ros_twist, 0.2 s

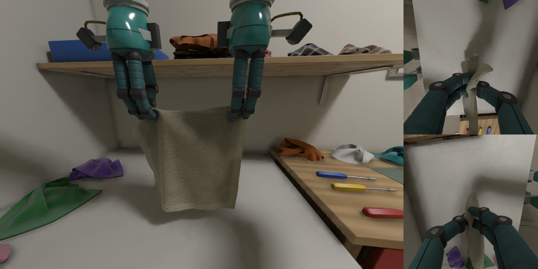R 461 -53 1053, 14 -1 -99, -99 5 -14, 0, tips 0 -6 145, 12 3 147, -12 4 147. L 455 123 1051, 13 -1 -99, 99 -3 13, 0, tips 0 7 145, 12 -3 146, -12 -6 147. Base. Head 3 17. Camera 201 5 1084, 95 5 -30, 5 -100 0

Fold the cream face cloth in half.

right_twist: {linear: {x: 0.000, y: 0.000, z: 0.000}, angular: {x: 0.00, y: 0.00, z: 0.00}}
right_gripper: {position: 0.000}
right_thumb: {thumb_x: 0.000, thumb_y: 0.000, thumb_z: 0.000}
right_index: {index_x: 0.000, index_y: 0.000, index_z: 0.000}
right_middle: {middle_x: 0.000, middle_y: 0.000, middle_z: 0.000}
left_twist: {linear: {x: 0.000, y: 0.000, z: 0.000}, angular: {x: 0.00, y: 0.00, z: 0.00}}
left_gripper: {position: 0.000}
left_thumb: {thumb_x: 0.000, thumb_y: 0.000, thumb_z: 0.000}
left_index: {index_x: 0.000, index_y: 0.000, index_z: 0.000}
left_middle: {middle_x: 0.000, middle_y: 0.000, middle_z: 0.000}
cmd_vel: {linear: {x: 0.000, y: 0.000}, angular: {z: 0.00}}
head: {pan: 0.00, tilt: 0.00}
